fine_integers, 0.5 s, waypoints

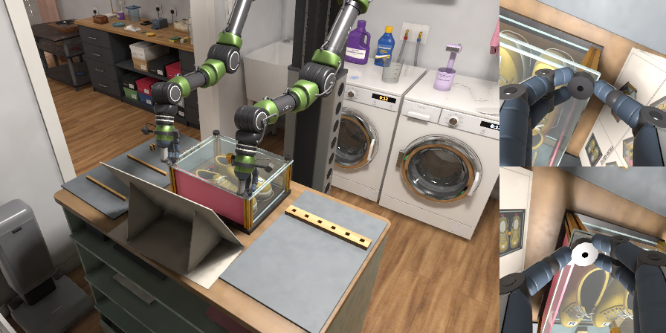R 685 -160 1032, -17 -7 -98, -90 -40 18, 20, tips 0 -19 145, 12 17 147, -12 18 146. L 686 165 1032, -18 -4 -98, 96 22 -18, 20, tips 0 19 145, 12 -18 146, -12 -19 147. Base. Camera 1463 703 1748, -69 -47 -55, -56 83 0
68520,-15956,103201,25035,-16250,-1493,1953,0,-1892,14485,1152,1709,14670,-1152,1832,14635,68627,16542,103230,-18761,-23675,2192,2012,0,1898,14495,1151,-1750,14640,-1151,-1896,14679,0,0,0

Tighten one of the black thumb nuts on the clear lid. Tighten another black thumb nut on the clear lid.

68208,-15783,103550,29273,-514,-59,3190,0,-2454,14501,1151,2577,14598,-1151,2421,14638,68319,16837,103509,-3458,-30798,3219,3037,0,2403,14498,1152,-2329,14642,-1152,-2370,14674,0,5,2
